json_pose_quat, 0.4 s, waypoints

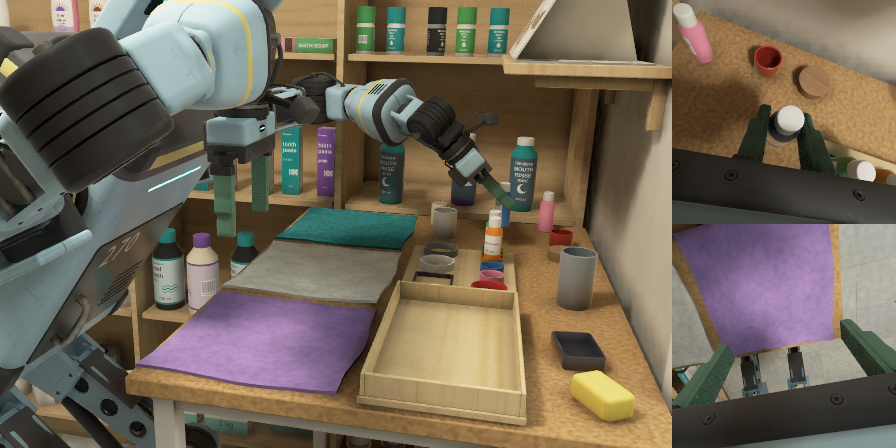R 340 -134 180, 0 0 -100, 0 -100 0, 110. L 672 389 97, 71 8 -70, 13 -99 2, 28. Base. Camera 620 -892 397, -20 94 -27, 98 22 2
{"right": {"position": [0.340, -0.134, 0.180], "rotation": [0.000, -1.000, 0.000, 0.000], "gripper": 0.110}, "left": {"position": [0.672, 0.389, 0.097], "rotation": [0.018, -0.920, -0.063, -0.387], "gripper": 0.028}, "base": [0.000, 0.000, 0.000]}

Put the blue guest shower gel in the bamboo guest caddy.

{"right": {"position": [0.340, -0.134, 0.181]}, "left": {"position": [0.639, 0.330, 0.151], "rotation": [0.016, -0.922, -0.055, -0.384], "gripper": 0.023}}
